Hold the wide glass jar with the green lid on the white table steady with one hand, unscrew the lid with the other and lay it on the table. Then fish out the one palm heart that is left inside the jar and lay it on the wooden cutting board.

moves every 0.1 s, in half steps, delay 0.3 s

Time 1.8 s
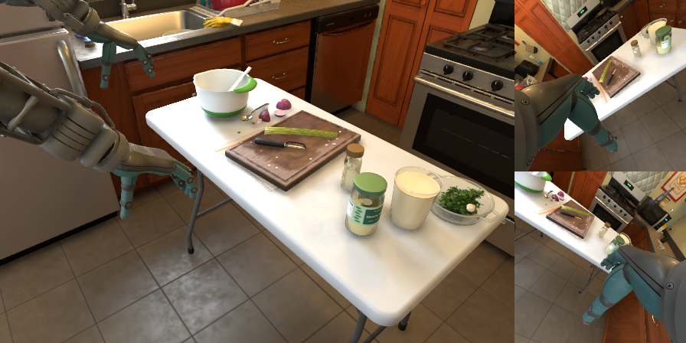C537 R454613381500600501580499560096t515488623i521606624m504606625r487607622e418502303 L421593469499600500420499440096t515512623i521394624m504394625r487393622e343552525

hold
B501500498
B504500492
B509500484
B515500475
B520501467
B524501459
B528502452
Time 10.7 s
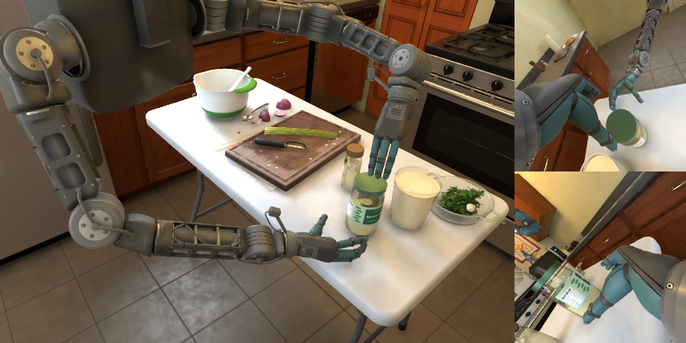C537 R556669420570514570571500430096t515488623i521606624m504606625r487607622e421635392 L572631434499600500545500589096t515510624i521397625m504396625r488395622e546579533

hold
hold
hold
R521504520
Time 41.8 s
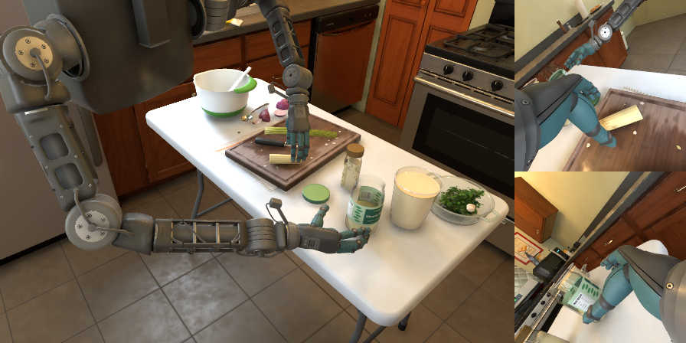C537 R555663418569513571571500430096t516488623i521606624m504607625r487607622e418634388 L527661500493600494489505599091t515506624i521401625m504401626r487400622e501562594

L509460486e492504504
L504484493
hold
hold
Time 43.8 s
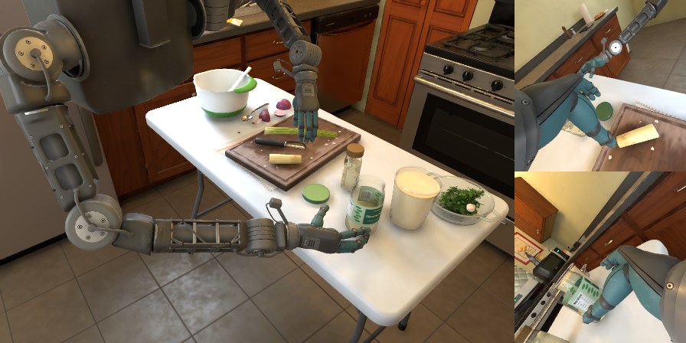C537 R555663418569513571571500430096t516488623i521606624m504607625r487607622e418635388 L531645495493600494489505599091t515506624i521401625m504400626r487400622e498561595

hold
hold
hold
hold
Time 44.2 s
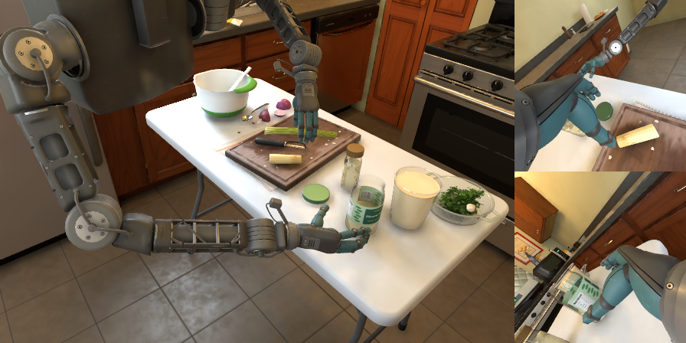C537 R555663418569513571571500430096t516488623i521606624m504607625r487607622e418635388 L531645495493600494489505599091t515506624i521401625m504400626r487400622e498561595

hold
hold
hold
hold
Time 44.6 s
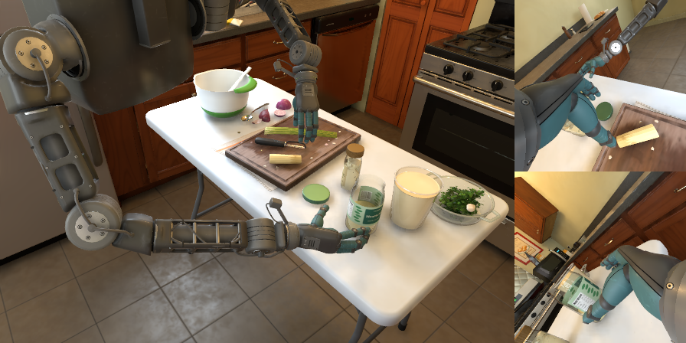C537 R555663418569513571571500430096t516488623i521606624m504607625r487607622e418635388 L531645495493600494489505599091t515506624i521401625m504400626r487400622e498561595

hold
hold
hold
hold
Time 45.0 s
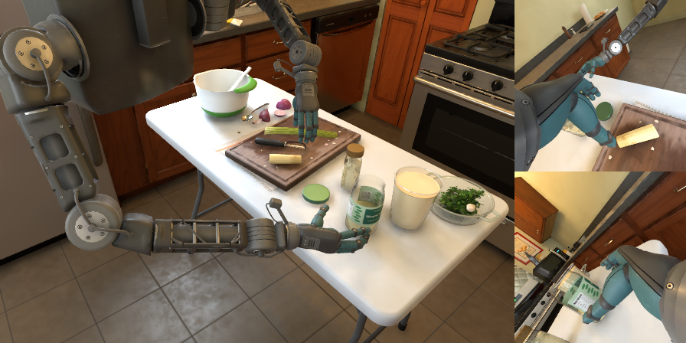C537 R555663418569513571571500430096t516488623i521606624m504607625r487607622e418635388 L531645495493600494489505599091t515506624i521401625m504400626r487400622e498561595

hold
hold
hold
hold
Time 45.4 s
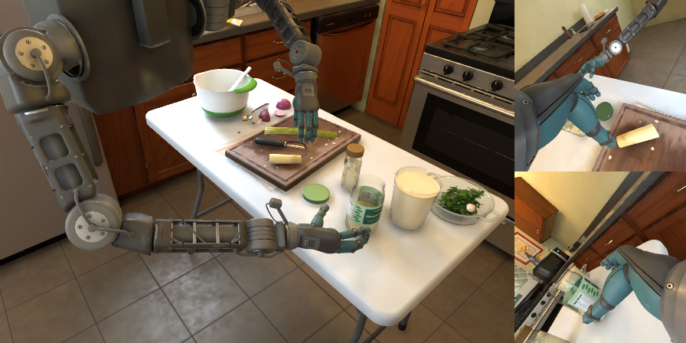C537 R555663418569513571571500430096t516488623i521606624m504607625r487607622e418635388 L531645495493600494489505599091t515506624i521401625m504400626r487400622e498561595

hold
hold
hold
hold
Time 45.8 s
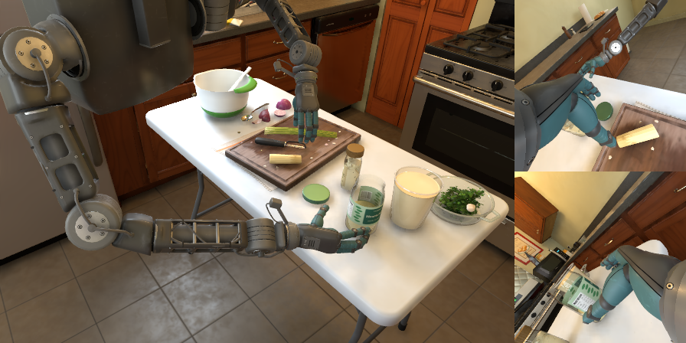C537 R555663418569513571571500430096t516488623i521606624m504607625r487607622e418635388 L531645495493600494489505599091t515506624i521401625m504400626r487400622e498561595

hold
hold
hold
hold
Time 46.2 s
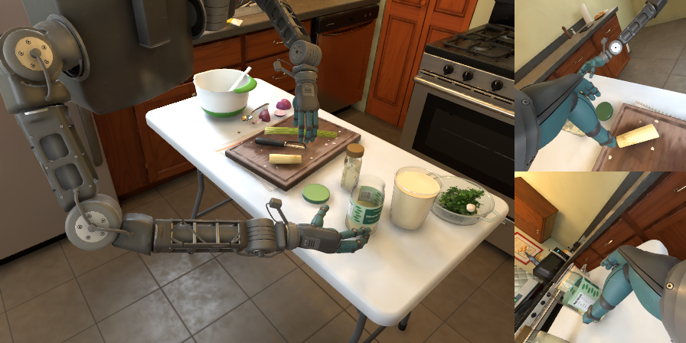C537 R555663418569513571571500430096t516488623i521606624m504607625r487607622e418635388 L531645495493600494489505599091t515506624i521401625m504400626r487400622e498561595

hold
hold
hold
hold
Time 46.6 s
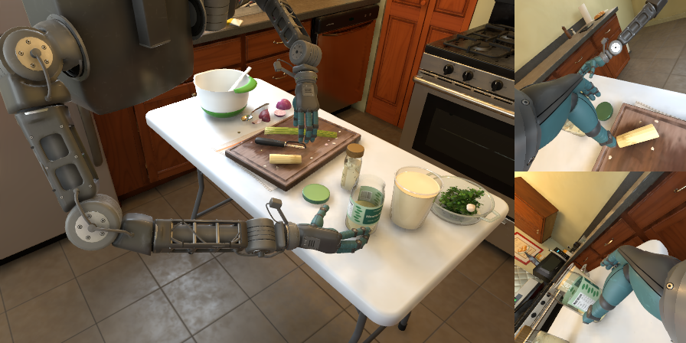C537 R555663418569513571571500430096t516488623i521606624m504607625r487607622e418635388 L531645495493600494489505599091t515506624i521401625m504400626r487400622e498561595

hold
hold
hold
hold
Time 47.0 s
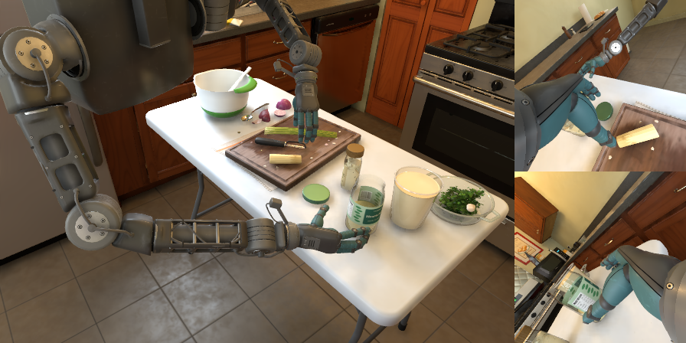C537 R555663418569513571571500430096t516488623i521606624m504607625r487607622e418635388 L531645495493600494489505599091t515506624i521401625m504400626r487400622e498561595

done
